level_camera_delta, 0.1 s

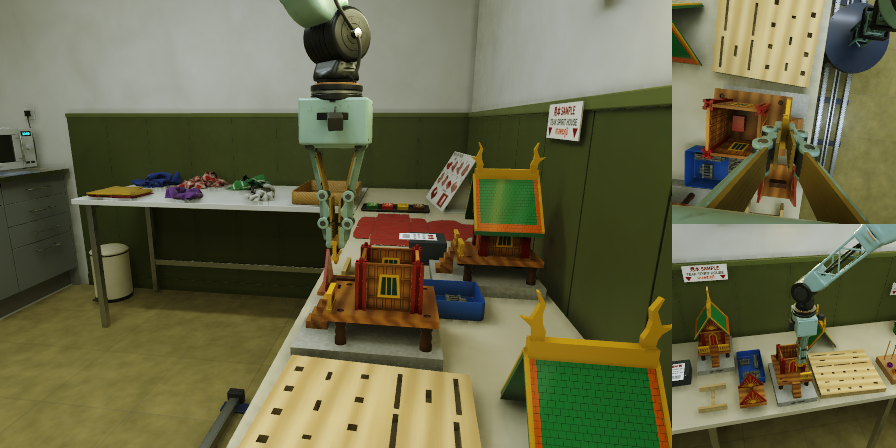R 1 203 765, 0 100 -2, -98 0 18, 8. Camera 427, 0 23 97, 100 0 0

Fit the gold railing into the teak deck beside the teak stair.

R504513551502499500492
